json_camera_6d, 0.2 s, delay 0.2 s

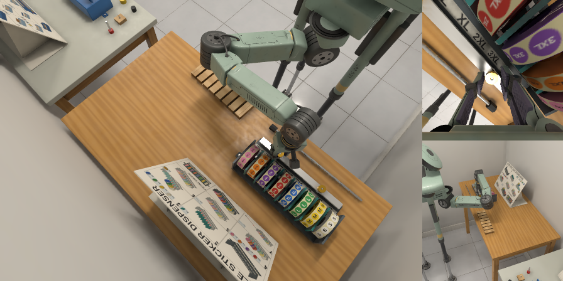R 238 43 884, 3 34 94, -100 10 0, 33. Base. Camera 904, -3 -34 -94
{"arm": {"position": [0.238, 0.043, 0.884], "rotation": [0.090, 0.937, -0.338, -0.995, 0.096, 0.001], "gripper": 0.033}, "base": [0.000, 0.000, 0.000]}

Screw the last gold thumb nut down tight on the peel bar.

{"arm": {"position": [0.238, 0.044, 0.884], "rotation": [0.812, 0.541, -0.219, -0.583, 0.771, -0.257], "gripper": 0.033}, "base": [0.000, 0.000, 0.000]}
